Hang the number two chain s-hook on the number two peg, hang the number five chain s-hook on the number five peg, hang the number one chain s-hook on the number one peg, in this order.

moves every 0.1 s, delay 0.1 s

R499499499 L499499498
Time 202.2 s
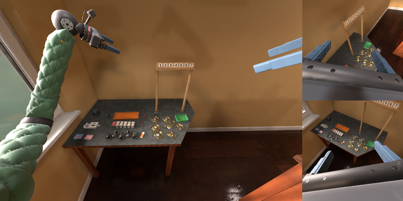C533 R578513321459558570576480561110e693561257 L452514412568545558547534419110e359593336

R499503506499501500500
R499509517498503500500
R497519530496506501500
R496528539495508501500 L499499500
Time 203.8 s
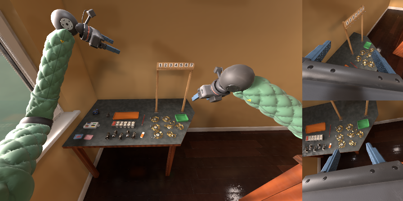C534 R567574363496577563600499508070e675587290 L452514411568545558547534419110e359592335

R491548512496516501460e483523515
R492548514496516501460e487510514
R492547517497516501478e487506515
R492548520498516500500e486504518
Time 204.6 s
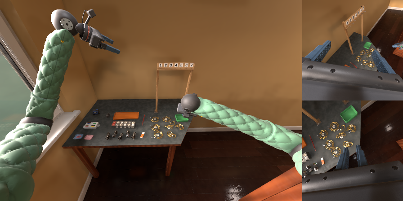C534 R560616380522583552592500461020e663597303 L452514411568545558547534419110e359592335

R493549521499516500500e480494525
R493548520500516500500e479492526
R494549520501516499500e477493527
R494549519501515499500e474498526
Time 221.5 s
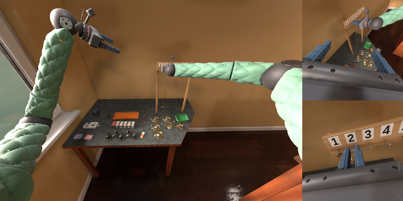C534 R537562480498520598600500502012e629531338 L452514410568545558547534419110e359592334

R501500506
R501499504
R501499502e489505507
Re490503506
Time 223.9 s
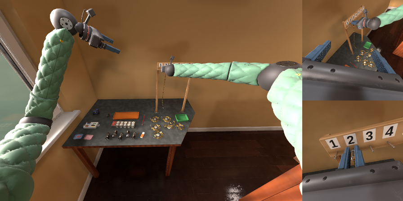C534 R537563483498519598600500502012e627532339 L452514410568545558547534419110e359592334

hold
hold
hold
hold
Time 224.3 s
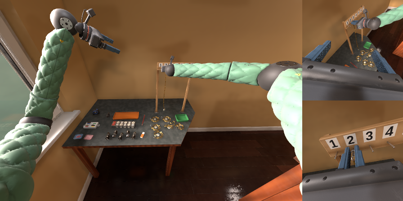C534 R537563483498519598600500502012e627532339 L452514410568545558547534419110e359592334

hold
hold
hold
hold
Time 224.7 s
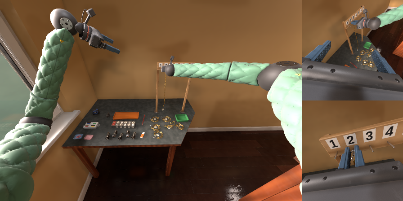C534 R537563483498519598600500502012e627532339 L452514410568545558547534419110e359592334

hold
hold
hold
hold
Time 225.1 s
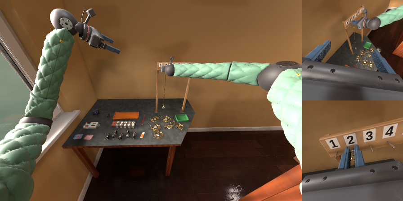C534 R537563483498519598600500502012e627532339 L452514410568545558547534419110e359592334

hold
hold
hold
hold
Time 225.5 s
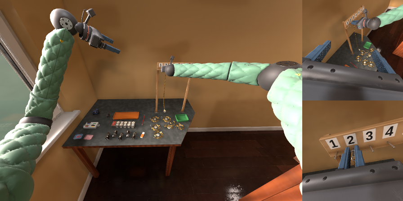C534 R537563483498519598600500502012e627532339 L452514410568545558547534419110e359592334

hold
hold
hold
hold
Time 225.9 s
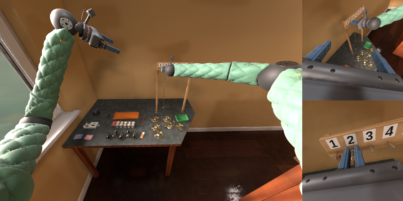C534 R537563483498519598600500502012e627532339 L452514410568545558547534419110e359592334

hold
hold
hold
hold
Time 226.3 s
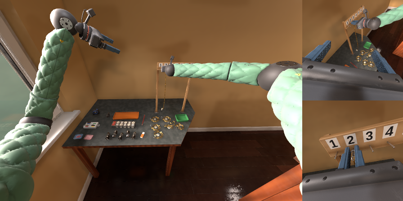C534 R537563483498519598600500502012e627532339 L452514410568545558547534419110e359592334

R502499498500500500514
hold
hold
hold
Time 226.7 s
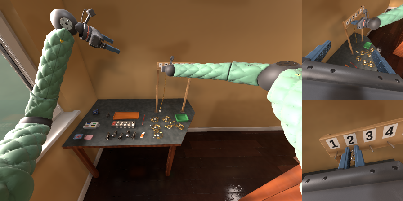C534 R537563483498519598600500502014e627532339 L452514410568545558547534419110e359592334

R501498498
R501498492
R501498485
R501502473e506503497
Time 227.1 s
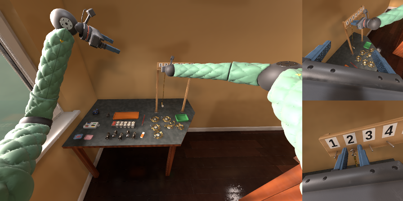C534 R537564482498519598600500502026e628532339 L452514410568545558547534419110e359592334

R500506463e509497494
R499512456498498499500e509488492
R497519454496496498500e509489492
R495526454494494496500e511496492
